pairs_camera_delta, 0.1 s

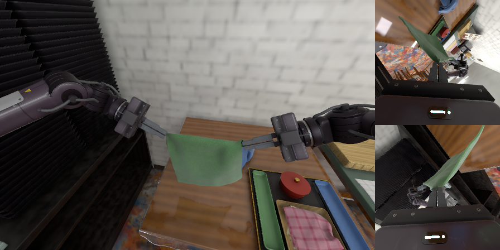R 166 55 409, -86 27 43, 24 96 -12, 2. L -76 25 448, 86 49 12, 50 -87 -2, 2. Base. Head 12 36. Camera 1285, 0 -81 -59

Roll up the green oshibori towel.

R: position x=+1 y=+0 z=+1 rotation rx=-7.6 ry=+2.3 rz=+3.6 grip=+1 | L: position x=-1 y=+1 z=+1 rotation rx=-8.1 ry=-4.5 rz=-1.4 grip=+1 | base forward=+0 left=+0 turn_left=+0.0
